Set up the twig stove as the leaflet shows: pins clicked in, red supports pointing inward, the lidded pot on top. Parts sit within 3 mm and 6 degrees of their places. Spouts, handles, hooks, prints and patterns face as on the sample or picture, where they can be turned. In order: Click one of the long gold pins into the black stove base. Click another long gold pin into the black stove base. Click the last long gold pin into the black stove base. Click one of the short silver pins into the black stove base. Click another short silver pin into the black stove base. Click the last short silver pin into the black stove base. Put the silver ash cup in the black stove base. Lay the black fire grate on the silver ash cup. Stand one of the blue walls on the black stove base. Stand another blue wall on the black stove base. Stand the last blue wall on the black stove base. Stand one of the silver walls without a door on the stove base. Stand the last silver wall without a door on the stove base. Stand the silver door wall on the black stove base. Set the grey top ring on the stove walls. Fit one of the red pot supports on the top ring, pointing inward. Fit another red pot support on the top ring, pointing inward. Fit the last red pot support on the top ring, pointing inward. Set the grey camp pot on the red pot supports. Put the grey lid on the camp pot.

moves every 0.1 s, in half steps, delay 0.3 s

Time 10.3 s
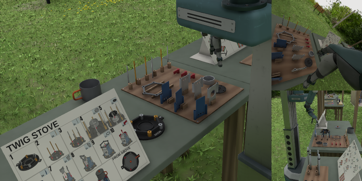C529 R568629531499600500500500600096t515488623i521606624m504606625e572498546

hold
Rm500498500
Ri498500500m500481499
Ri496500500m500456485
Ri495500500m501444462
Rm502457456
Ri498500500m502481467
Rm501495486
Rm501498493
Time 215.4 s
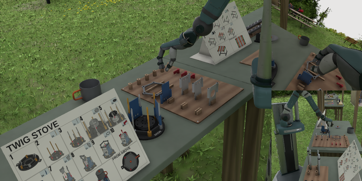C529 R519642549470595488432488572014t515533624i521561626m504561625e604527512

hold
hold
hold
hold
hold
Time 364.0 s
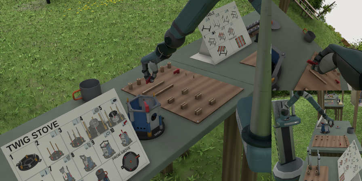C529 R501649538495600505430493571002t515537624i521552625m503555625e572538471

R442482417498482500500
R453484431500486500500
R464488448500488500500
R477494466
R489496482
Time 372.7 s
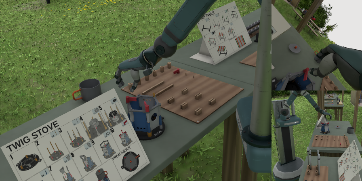C529 R481638507479597513418476551029t515526624i521570624m504571625e570531456

R550524586497518496500t500495501i500501501m500500501
R549524591497518496500
R549524591497518496500
R551524590499518496500
R551524590500518498500
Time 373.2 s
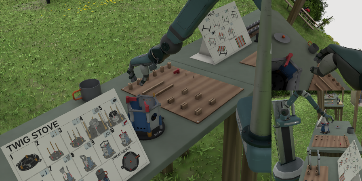C529 R492644528484598513426479564025t515529623i521568625m504569625e571534464

R551524588498516498500
R551524590497516496500
R551522590497516496500
R551524588498516498500
R551524588498516498500
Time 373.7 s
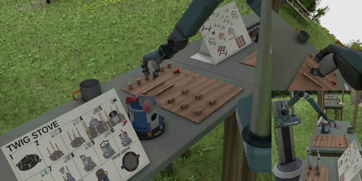C529 R505651552489599513436483575029t515525624i521569625m504570626e573541476

R551524590498514498500
R551524590498514498500
R551524588498514498500
R551522588498514498500
R551522588498512498500
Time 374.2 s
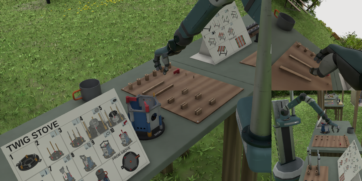C529 R518657576493599511448487584029t515525624i521569625m504570626e575551489

R551524588498512498500
R548524585498512498500
R545522577498510498500
R538516562498508498500
R529512546500506500500
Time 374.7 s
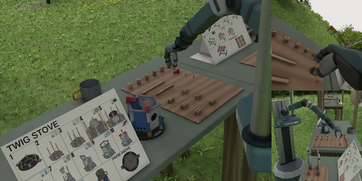C529 R531664600496600508459491591029t515525624i521569625m504570626e580567501

R518506529500504500500
R509502517
hold
R502500502
hold
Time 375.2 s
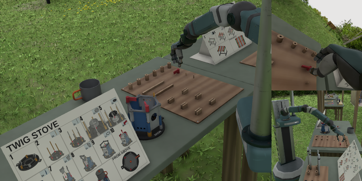C529 R539668612498600506464494593029t515525624i521569625m504570626e583583508

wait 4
R500506500t500501500i500499500m500499500
R500514500t500507499i500495499m500497499
R500524500t500502500i500498500m500498500
R500532500t500509499i500494499m500496499
R500536500t500501500i501500500m500499500
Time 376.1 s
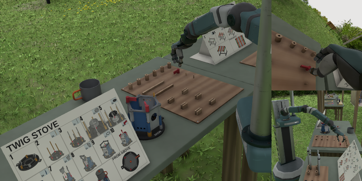C529 R539668613498600506464493593029t515525624i521569625m504569626e583584508

R500532500t501508498i500495499m500497499
R500520500t500499500i500499500m500499500
R500510500t500505499i500496499m500497499
R500504500t499494502i500503501m500500501
Ri500503501m500501501
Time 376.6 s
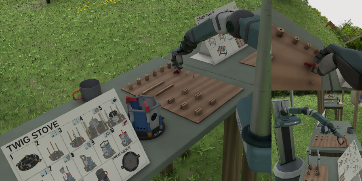C529 R539676613498600506464493593018t516532623i521564625m504566625e583590509

hold
hold
Rt500506500i500496500m500495500
hold
Ri500495500m500494500
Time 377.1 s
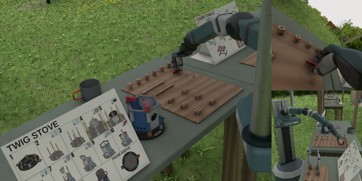C529 R539678613498600506464493593022t515529625i521565625m504565625e583591509

Rt500505500i500495500m500494500
Rt500505500i500495500m500494500
Rt500500499i500495500m500494500
Rt500499499i500495500
Rt500503499i500499500m500498499
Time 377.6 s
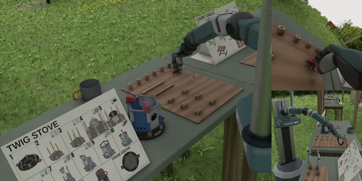C529 R539678613498600506464493593009t515535625i521559625m504558626e583591509

Rt501512497i500496498m500498498
Rt502520494i499493496m500496497
Rt502522492i499488495m501494497
R500492502t501518494i499490496
R500482502t501519493i500489496
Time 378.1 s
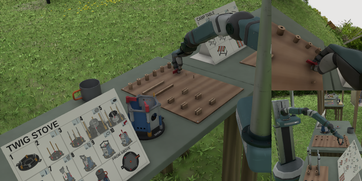C529 R539678613498600506464493593005t515536624i521556625m504555625e583591509

R500464500t501520493m500493497
R497450494
R490442469500498500500
R481442440500494500500t501512496i498492497m501494497
R473450420500492500500t500512495m501493496
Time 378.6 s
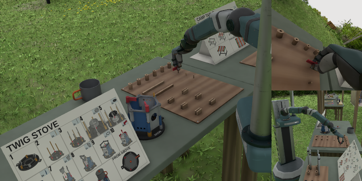C529 R539673613498600506464493593003t516538624i522556625m504555626e583588509

R469464408500490500500
R466472403498488498500t501515494i499490496
R465476399498488498500t501518493i499489495m501492496
R463478399498488500500i499488495
R463478399498488500500
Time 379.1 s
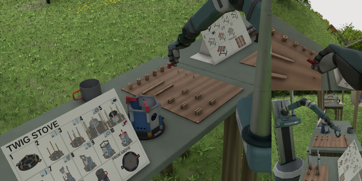C529 R533660594497600507458492590003t515538624i521556625m504555625e581564500

R463480399498486498500i498490496
R463480399498486498500
R463478399500484500500
R463478399500484500500
R463478399498484500500
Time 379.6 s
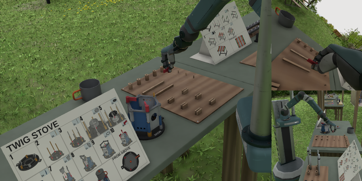C529 R524654567496600506447493584002t516538624i521555625m504555625e579546487

R463478399498484498500
R463478399498482498500
R461478399498482500500
R464478401498482500500
R467480406498482500500
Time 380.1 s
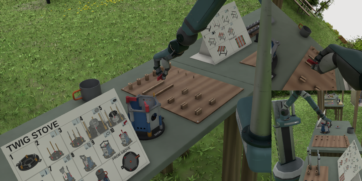C529 R515648540496600506435493575003t515538624i521556625m504555625e578535472

R471484422498484500500
R477488439498488500500
R483492462
R490496481500496500500
R497498492500498500500
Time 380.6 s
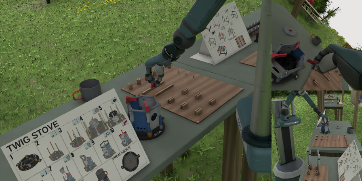C529 R506642516495600505424493564003t515538624i520556625m504555625e579528460

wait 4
R500500500
hold
hold
R500504498
R500508498502498500500
R500512498502498502500
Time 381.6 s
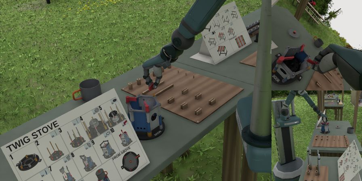C529 R505642513495600504422493563003t515538624i520556625m504555625e579527457

R500516498
R502518498
R500516498
R500512500
R500506500
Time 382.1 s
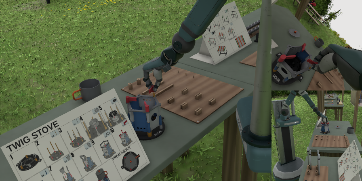C529 R505645512494600505422492562003t515538624i520556625m504555625e578528458

hold
hold
hold
R500504500
R500508500
R500510500
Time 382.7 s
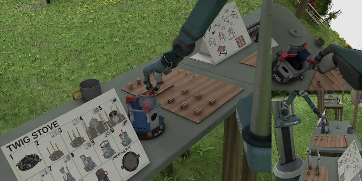C529 R505647512494600505422492562003t515538624i520556625m504555625e576529459

R500512498
R500510498
R500506500t500517494i500488495m500491496
hold
hold
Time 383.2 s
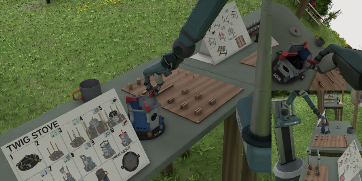C529 R505649512494600505422492562003t515538624i520556625m504556625e575530460

Rt501515495i499492497m501492496
Rt500512496i499494498m501493497
Rt500509497i499495498m501495497
Rt500503499i500498499m500498499
Rt500499500i500501500m500501500
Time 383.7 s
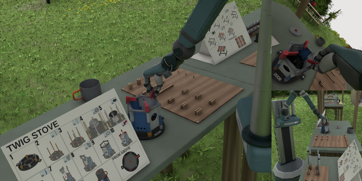C529 R505650512494600505422492562002t515538624i522554625m503555626e575530461

Rt500497500i500503500m500503500
Rt500496500i500505500m500505500
Rt501484500i500517500m500519500
Rt501486500i500515501m500516500
R500500500t501490500m500510500
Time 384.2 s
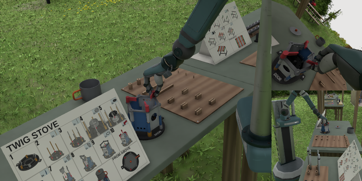C529 R505650512494600505422492562007t514535624i522556625m504557626e575530461

Ri499503500
hold
hold
hold
hold
R500500498502500502500
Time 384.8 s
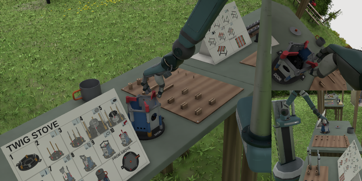C529 R505650512494600505422492562036t515521624i521572625m504573626e575530461

R498498498503500504500
R495496497505498507500
R495494493508498511500
R494492491511498514500
R494492491511498516500
R495492493511498514500
R493494493511498514500
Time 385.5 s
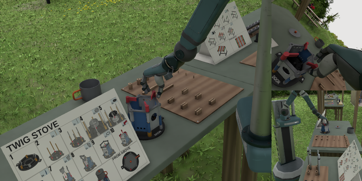C529 R504649511489599509422486561036t515521624i521572625m504573626e575530460

R489496494508498513500
R483496497505498507500
R484498499503498504500
R486500503
R490500502
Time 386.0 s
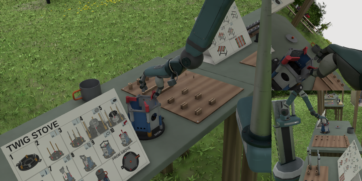C529 R501647510476595519424469557036t515521624i521572625m504573626e574530459

R494500501
hold
R502498500
R504492499
R506482497498500498500
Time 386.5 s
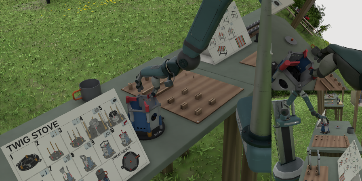C529 R498647510474595519424467556036t515521624i521572625m504573626e572531460

R504468497495500495500
R500456500494500491500
R500462502494500491500
R500476502495500495500
R500488500
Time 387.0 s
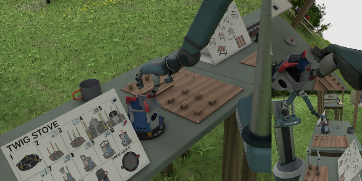C529 R498643510476595518423470557036t515521624i521572625m504573626e575529458

R500496500
R500500500
hold
hold
hold
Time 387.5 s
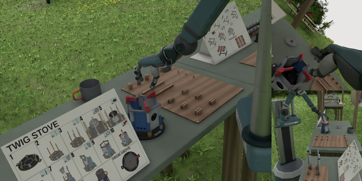C529 R498637510480597515422475558036t515521624i521572625m504573626e579526455

R503500508500502500500t500489500i500512500m501511500
R507502517500504500500t500477500i500524500m501521500
R517504536500508500500t500469498i500527500m500528500
R527506556500512500500t500471495i500529495m500525498
R536508575502516500500t500480495m500521496
R543508588502518502500
R546508593502520502500
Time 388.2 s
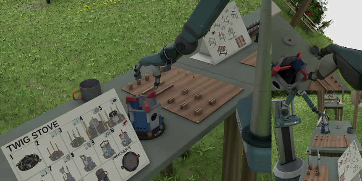C529 R500638514480597515424475560076t515501625i521593626m504592626e579526457

R546508593502518502500m500502499
R546510595502518500500
R548510595502518500500
R548510595502518502500
R548508595502518502500
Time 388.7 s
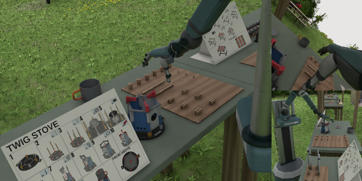C529 R511640537482596519435474571096t515482620i521612621m504612622e580530466

R548508593502516500500
R548508593502516500500
R548510593502516502500
R548510593502514502500
R546508593502514500500
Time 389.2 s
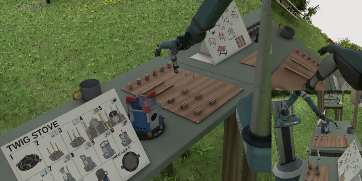C529 R523643562485596523448473581096t515481620i521612621m504612622e582537478

R546508593502512500500
R548510593504512501500
R548510593504512501500
R545510591502512502500
R544508587502512502500
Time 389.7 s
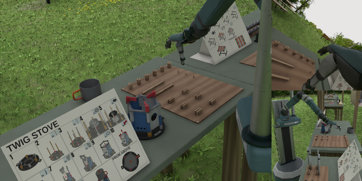C529 R535645588488596525459472587096t515481620i521612621m504612622e585546490

R538506576502510500500
R532506561502506500500
R520504541502504500500
R512500522
R505500507
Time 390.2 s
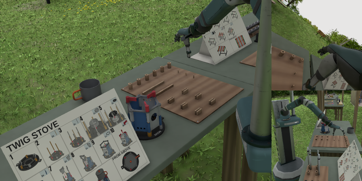C529 R547648613490595528469470590096t515481620i521612621m504612622e589562502

R502498502502500502500
hold
hold
R500500500500500500500
B502500505
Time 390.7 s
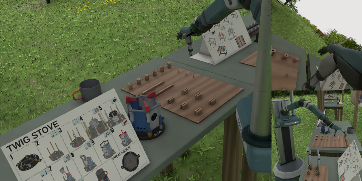C529 R549648618491595529471469591096t515481620i521612621m504612622e590565504

B506500515
B510500527
R498502500 B514500537
R498500498 B517501546
B521501555
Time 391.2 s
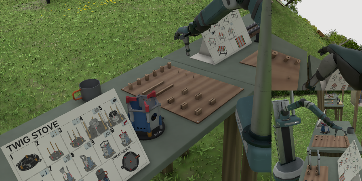C529 R544648617490595529468469590096t515481620i521612621m504612622e588565504

R498500498 B524501562
B526502568
B528502574
B529502576
R500500500 B530502578
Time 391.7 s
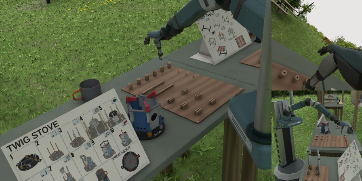C529 R505648611484595527451469582096t515481620i521612621m504612622e573565509

B531503580
B530503579
B529502576
B528502571
R500498500500500500500 B526502567
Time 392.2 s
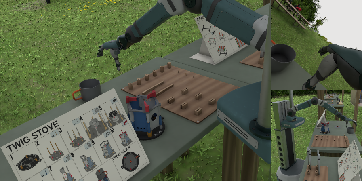C529 R446648583476595520427469561096t515481620i521612621m504612622e541564508

R498500500 B523502561
B521502553
B518501544
R502500502 B514501533
B509501525
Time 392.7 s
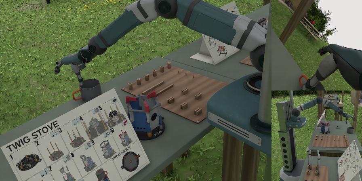C529 R413648554473595514415469543096t515481620i521612621m504612622e524565503

R502498500 B505501516
R502498502
hold
hold
hold
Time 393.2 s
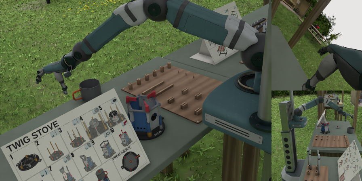C529 R400648540471595511411469535096t515481620i521612621m504612622e514565499

hold
hold
R501500508500500500500 B500500500
R501502518500502500500
R499506539500506500500
R501510561500508502500
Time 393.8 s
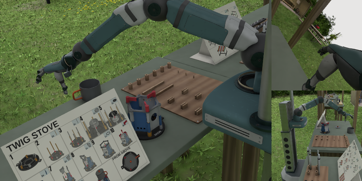C529 R401648540471595511412469535096t515481620i521612621m504612622e514564499

R501512581500510502500
R500512591500512502500
R501514595500512502500
R502512591500510502500
R501510573502508502500
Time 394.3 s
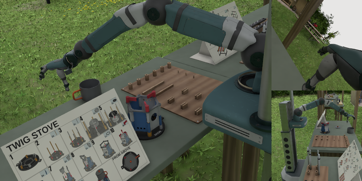C529 R400650553472595513414469540096t515481620i521612621m504612622e514571504

R502508555502506502500
R502504534500504500500
R501500518
R499500508
hold
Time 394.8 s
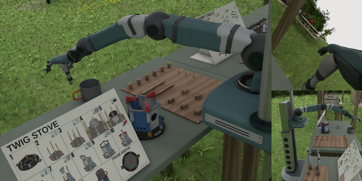C529 R400653574472595516418468547096t515481620i521612621m504612622e514586513

hold
hold
hold
hold
hold
R502504502
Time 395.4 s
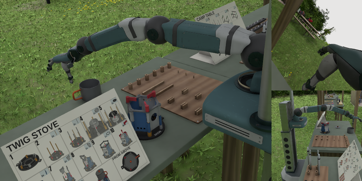C529 R401654576472595516418468548096t515481620i521612621m504612622e514589514

R505512505
R505530505500502500500
R502542500
R504544489500500500500
R512538475500498500500
R519520462500496502500
R530506452500496500500
